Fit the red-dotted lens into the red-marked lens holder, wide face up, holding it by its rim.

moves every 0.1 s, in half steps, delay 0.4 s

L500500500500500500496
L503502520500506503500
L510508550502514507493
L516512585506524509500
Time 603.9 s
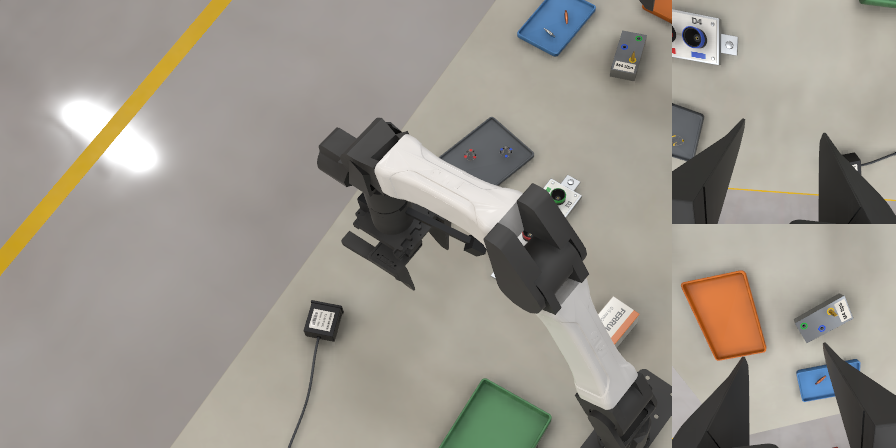C561 R580852535501600498434499425075 L483855424501600500434501425075

L524516611507530510493
L529520620508532509500
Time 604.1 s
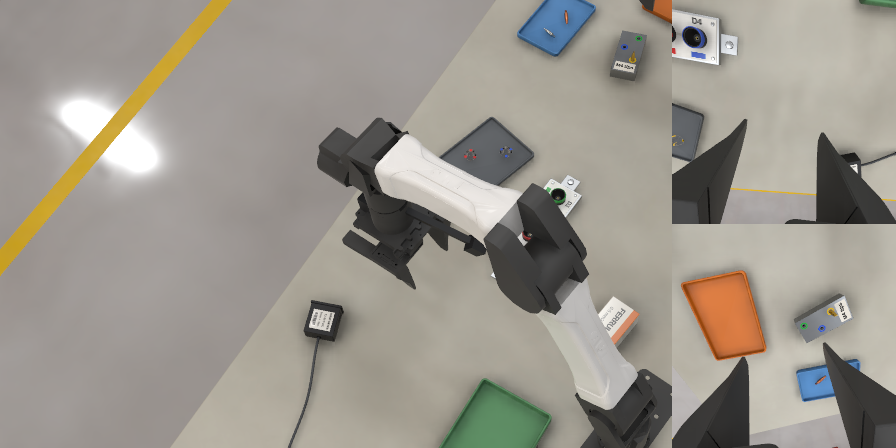C561 R580852535501600498434499425075 L484855425501600501433501425071

L532522623508532509494
L534524621510530510500
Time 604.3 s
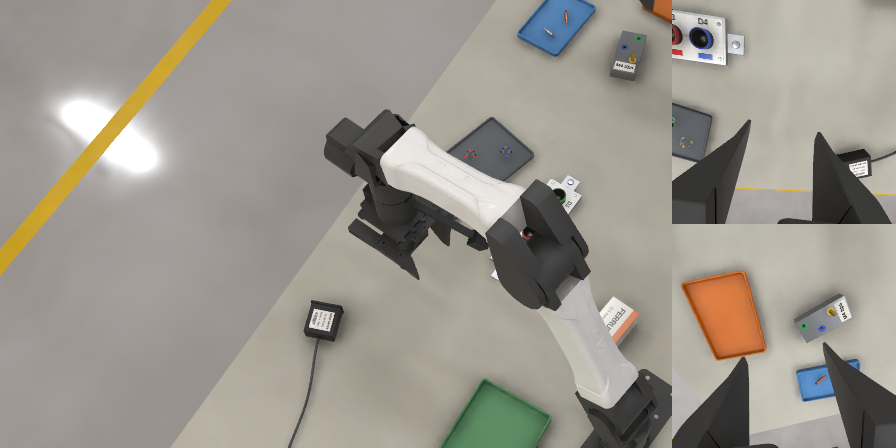C561 R580852534501600498434499425075 L486856432499600502428501431064

L537528623510528510500
L539532617508526506500
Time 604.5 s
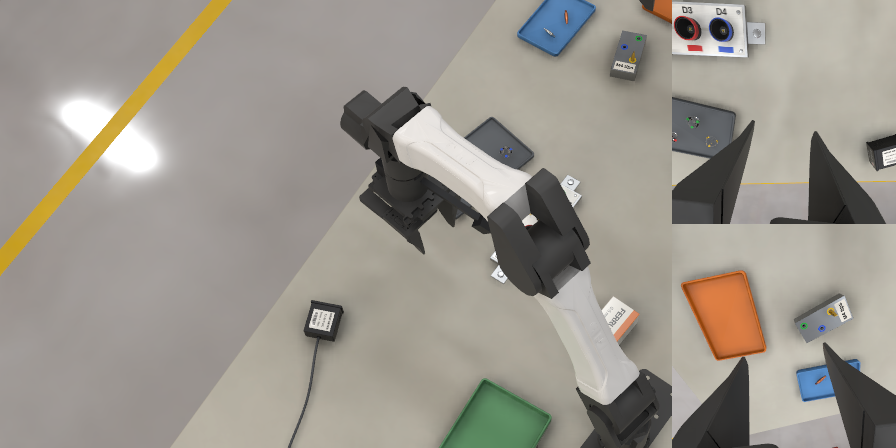C561 R580852535501600498434499425075 L489857443496600506421501438057

L542536610506524505500
L538536589502520504500
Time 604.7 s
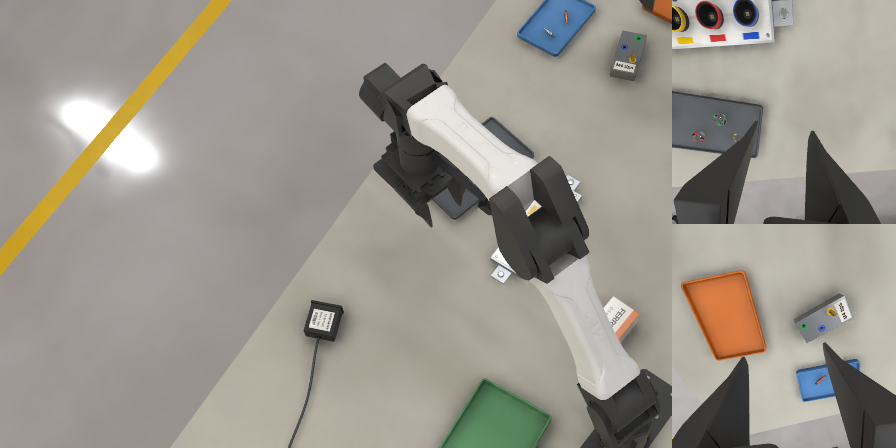C561 R580852535501600498434499425075 L492859455494599510416500446051

L530534563498516503497
L519528537496510502500
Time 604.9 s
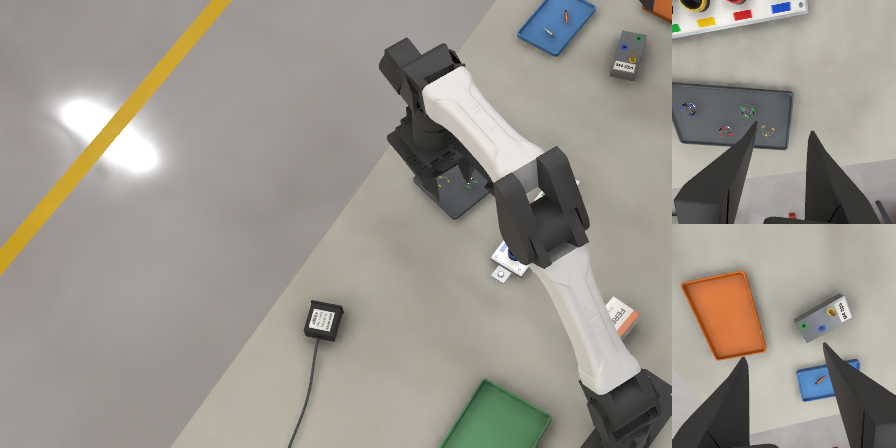C561 R580852535501600498434499425075 L496862467493599515412500453051

L512520511
L507514498
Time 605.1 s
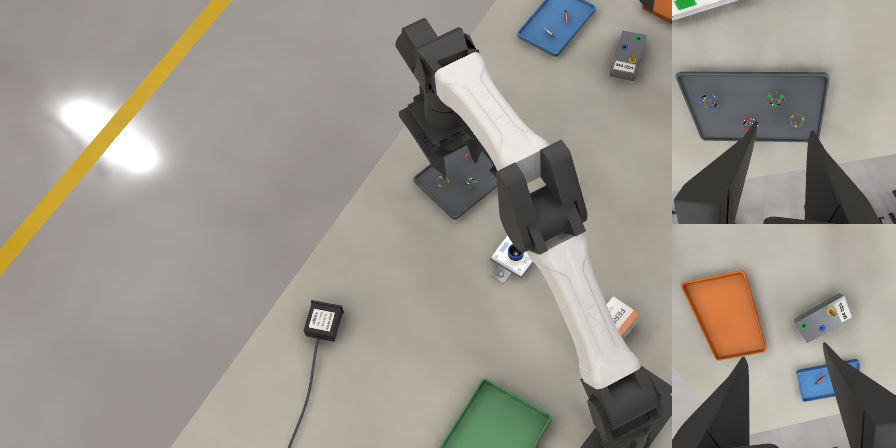C561 R580852535501600498434499425075 L500864477492598518409500459051

hold
L498504499497502500500
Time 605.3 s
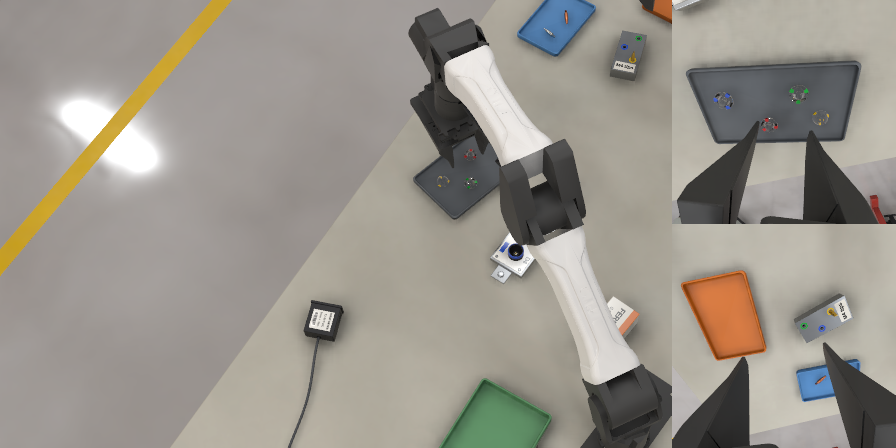C561 R580852535501600498434499425075 L501866482492598520408500462048

hold
L502502501
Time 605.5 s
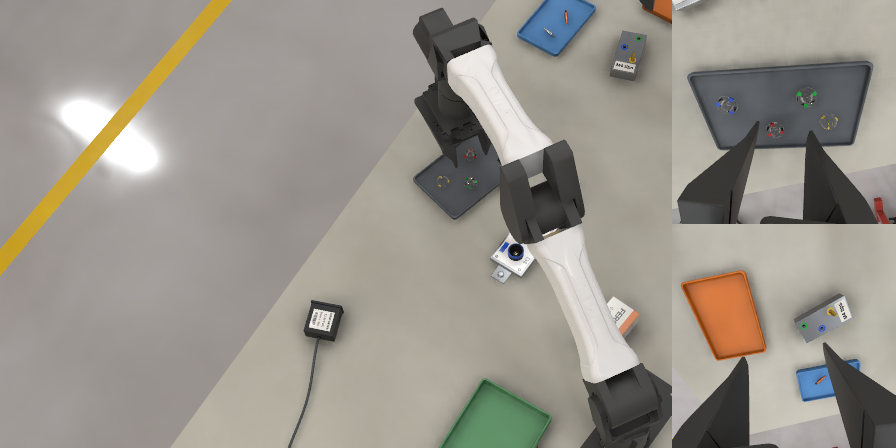C561 R580852535501600498434499425075 L502867482492598518407500462048

hold
hold
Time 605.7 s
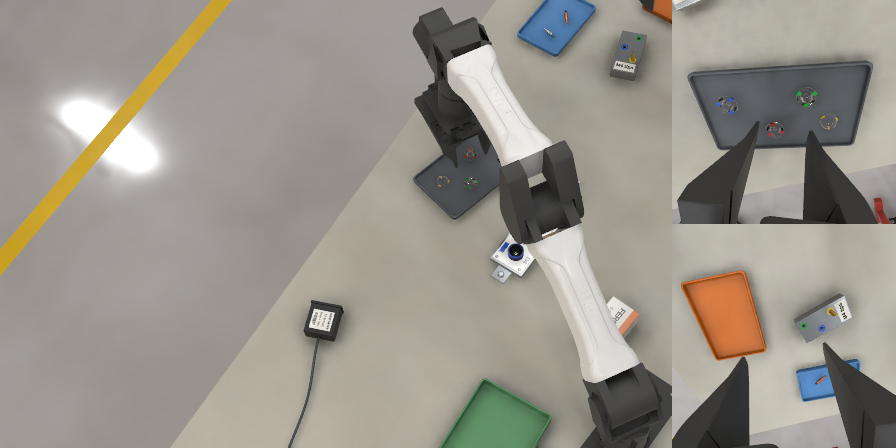C561 R580852534501600498434499425075 L502867482493598518407500462048

L500510500497502500483
L501508508502504504500
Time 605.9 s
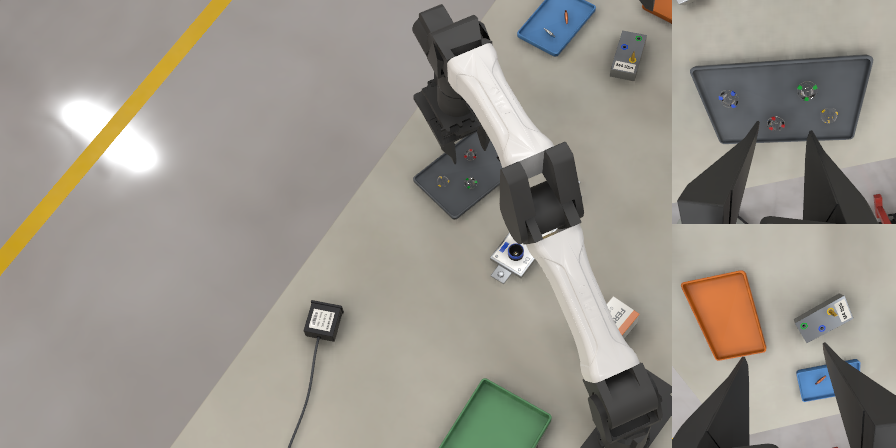C561 R580852535501600498434499425075 L502867482493598518407500463048

L504508518506504505500
L505510516508504503500
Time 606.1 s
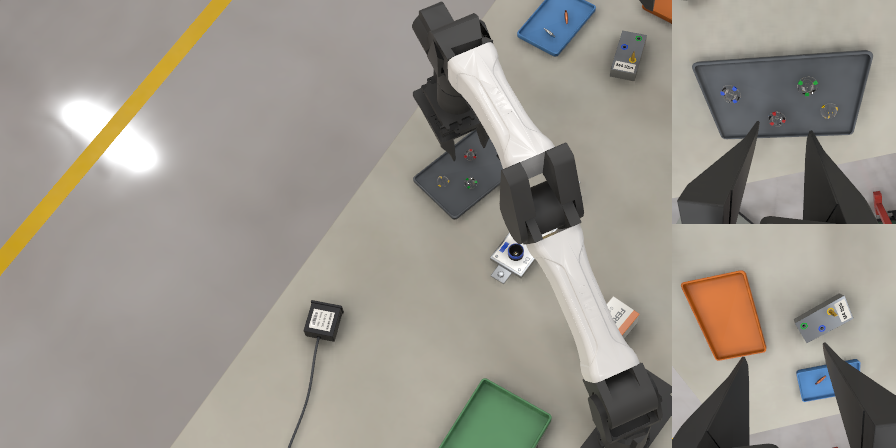C561 R580852535501600498434499425075 L502866482492598519407500463048

L506504512508504503500
L503492510
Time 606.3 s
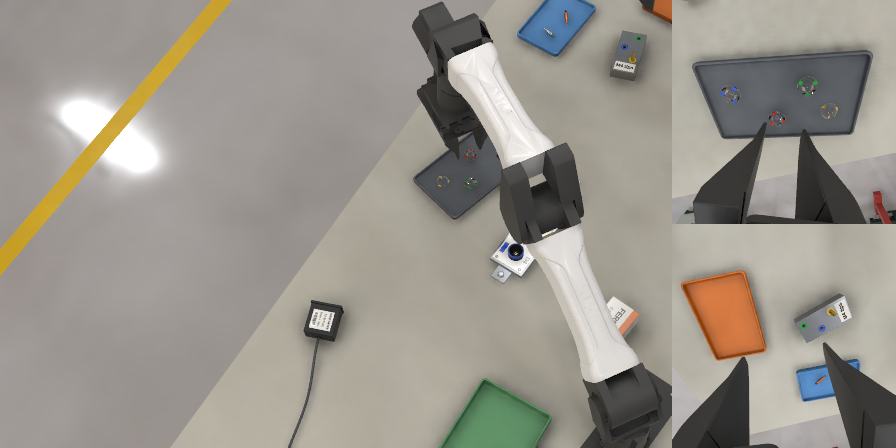C561 R580852535501600498434499425075 L502867483492598519407500463031

L502482511
L501480508
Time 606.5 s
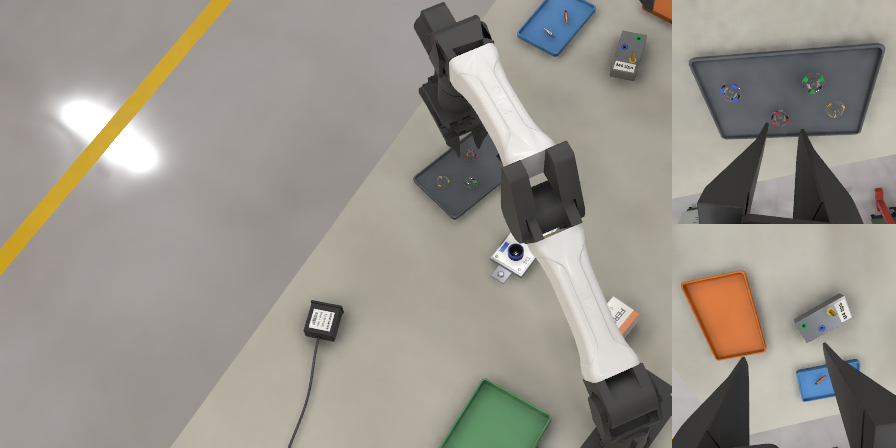C561 R580852535501600498434499425075 L503870484492598520407500464031

hold
hold
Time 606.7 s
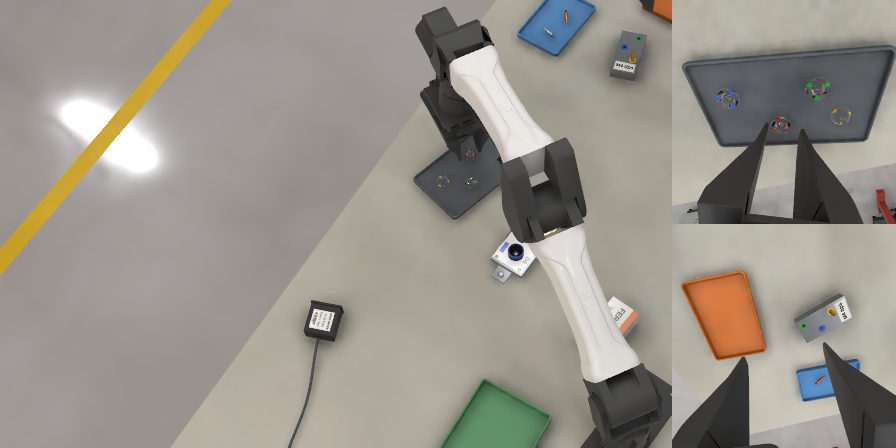C561 R580852535501600498434499425075 L503872484492598520407500464031

L504484505505504504496
L505490506
L505492506
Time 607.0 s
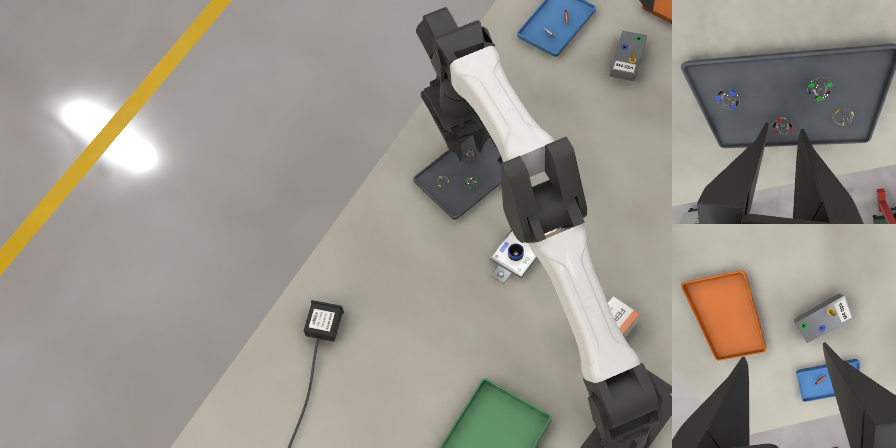C561 R580852535501600498434499425075 L503872485492597521407500464031

L502490504
hold
hold
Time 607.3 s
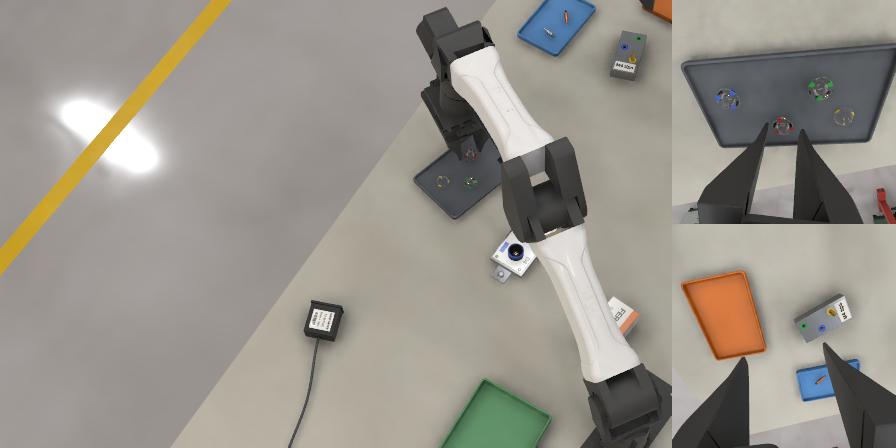C561 R580852535501600498434499425075 L503872485492597521407500464027

L500484507505502504497
L498484506505502504496
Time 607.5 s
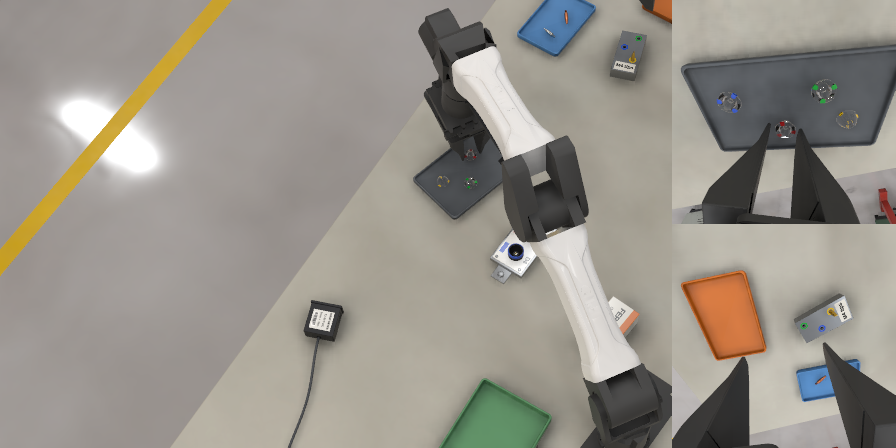C561 R580852535501600498434499425075 L504873485492597521406500465027

L498482506
L500482507505502504497
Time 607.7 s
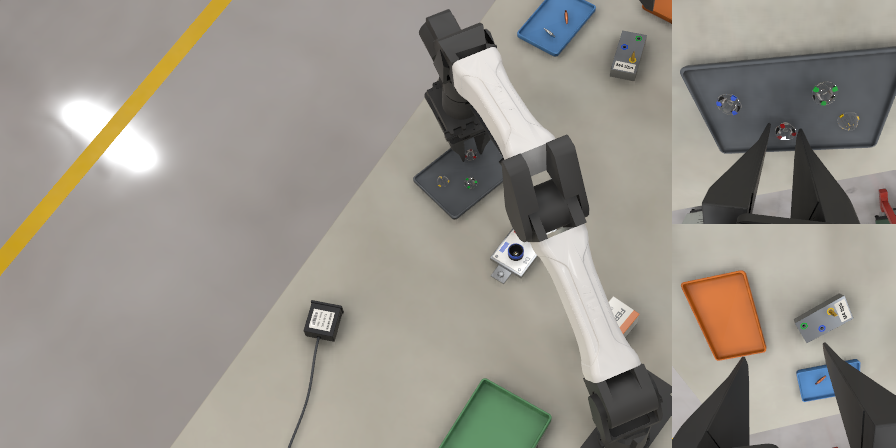C561 R580852535501600498434499425075 L504873485492597521406500465027

hold
L498482506505502504497
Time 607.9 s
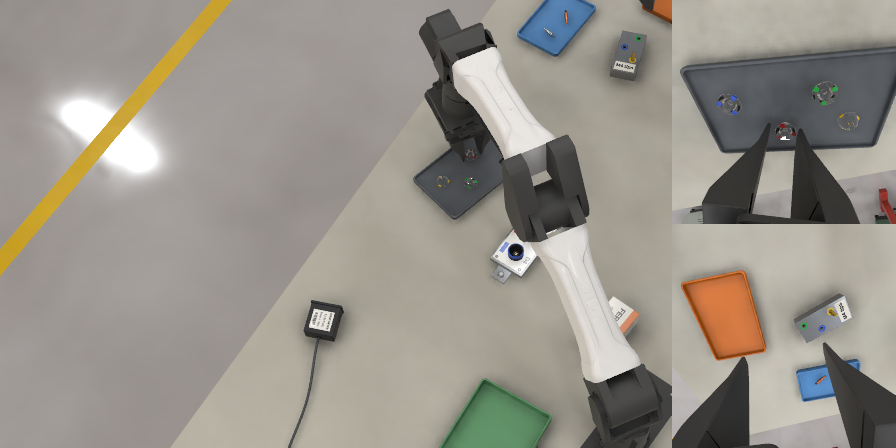C561 R580852535501600498434499425075 L504873485492597521406500465023

hold
hold
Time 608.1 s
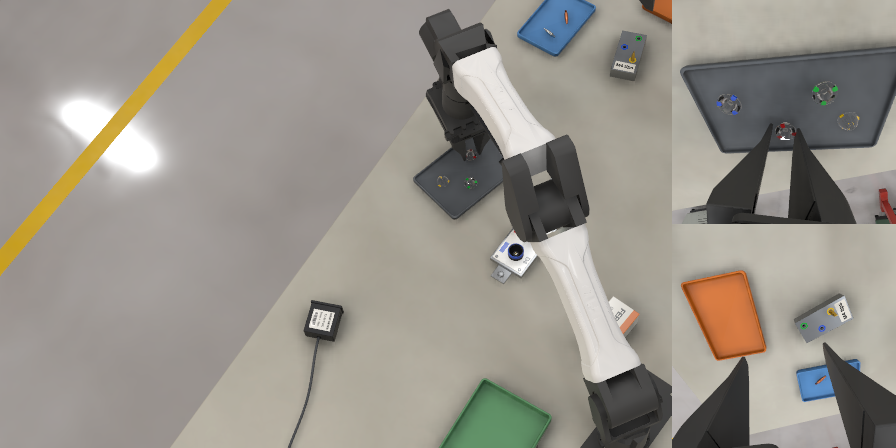C561 R580852535501600498434499425075 L504873485492597521406500465020

hold
hold
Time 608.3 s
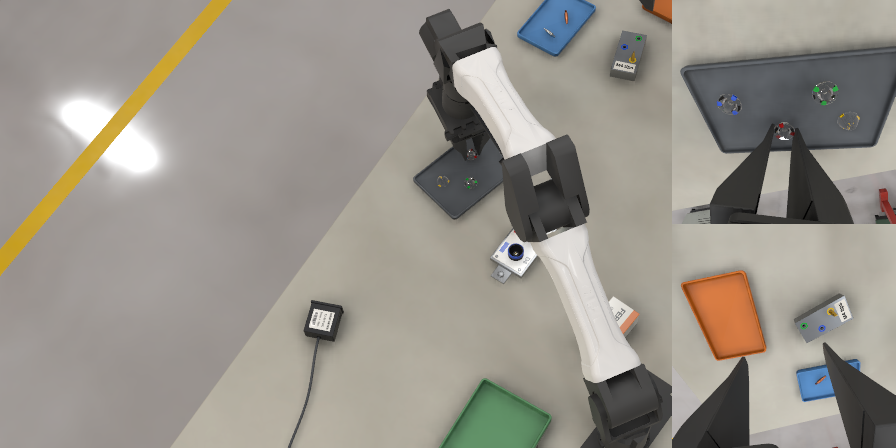C561 R580852535501600498434499425075 L504873485492597521406500465019

L510462490503502500500
L525442471502504497500
L538432446504506498500
L546440429507506500500
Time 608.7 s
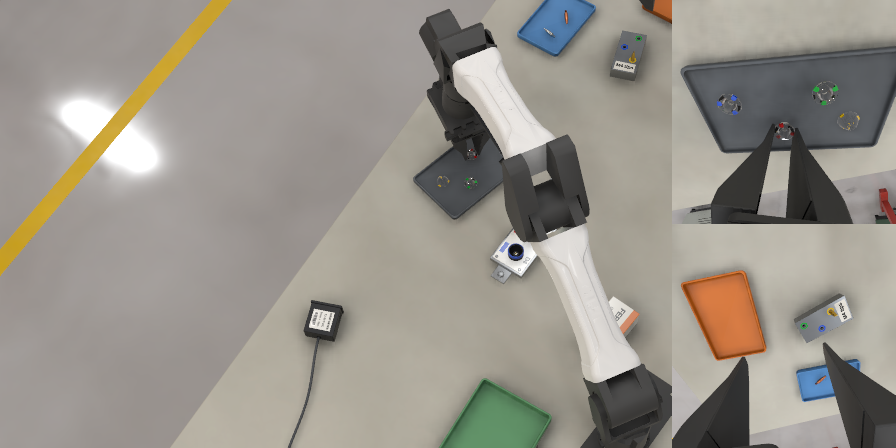C561 R580852535501600498434499425075 L504873485492597521406500465019

L552456422509506502500
L558474414507508500500
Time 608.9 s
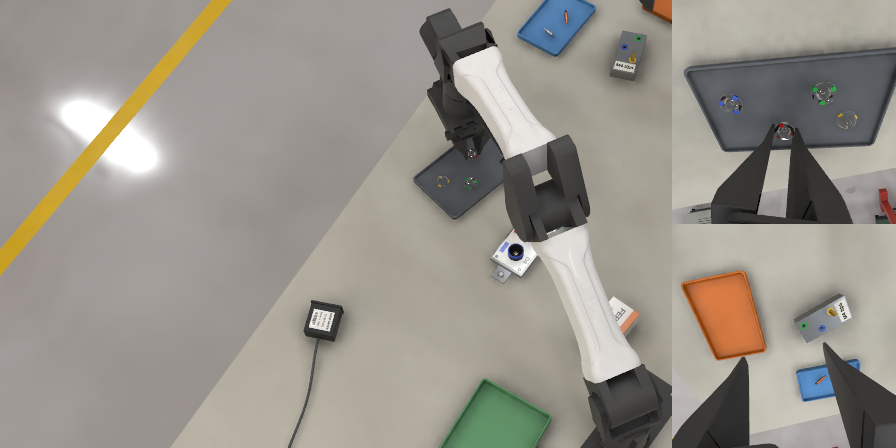C561 R580852535501600498434499425075 L505870482493598521406501465019

L560492408506508499500
L556502407506508499500
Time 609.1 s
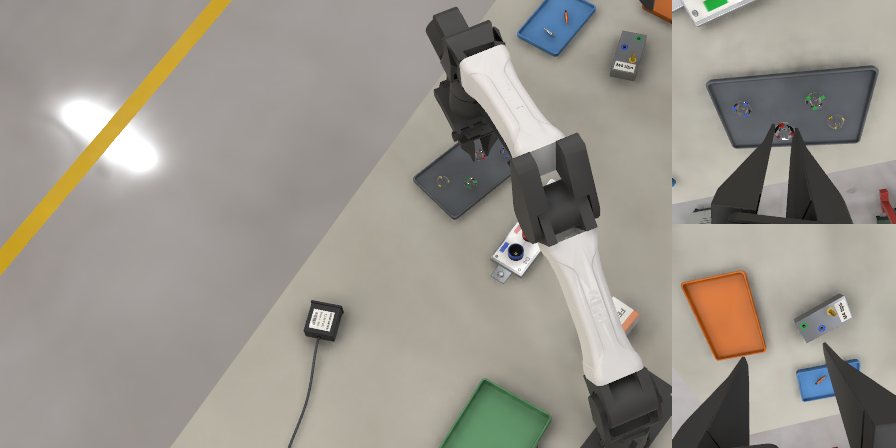C561 R580852535501600498434499425075 L509865475494598521406501466019

L545508421
L534508443503506500500
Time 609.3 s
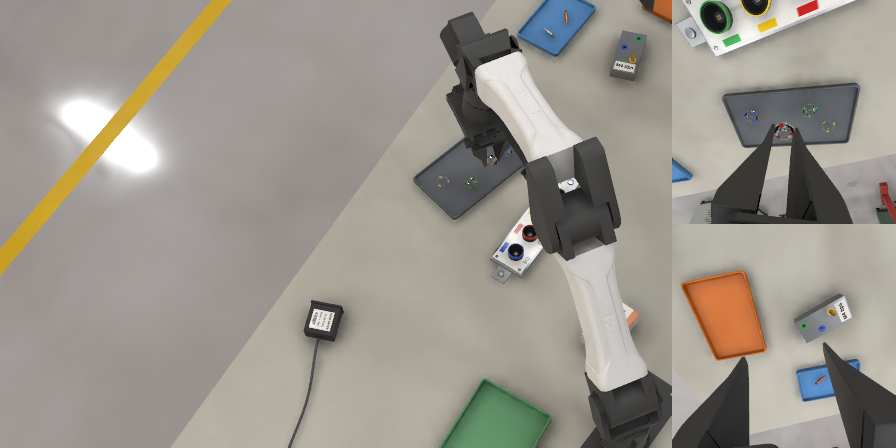C561 R580852535501600498434499425075 L515862467494597522405501468019

L520504470
L511500488
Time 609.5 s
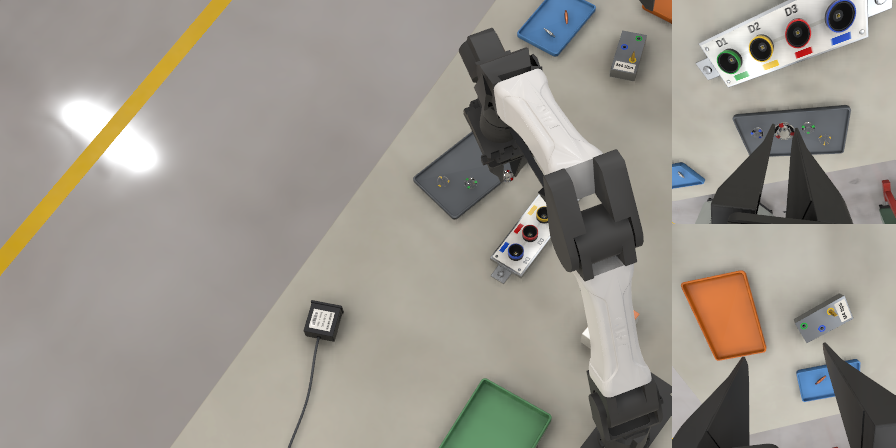C561 R580852535501600498434499425075 L520863457494597523405501470019

hold
L507498498
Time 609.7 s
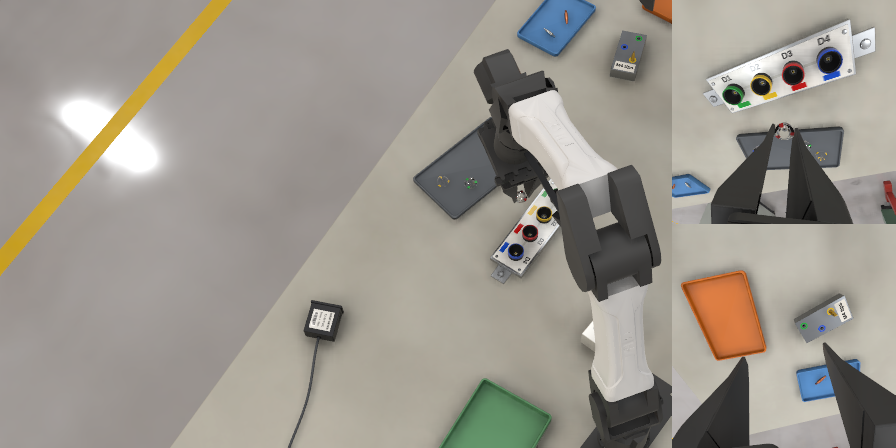C561 R580852535501600498434499425075 L523863451494597523404501471019

L507502498
L502518494500502497500
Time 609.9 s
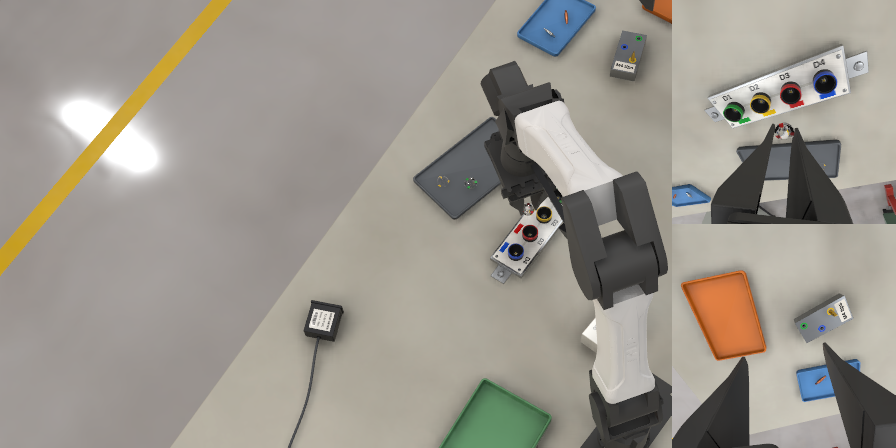C561 R580852535501600498434499425075 L523864450494597523404501471019

L499530494498500499500
L500536493497500498500
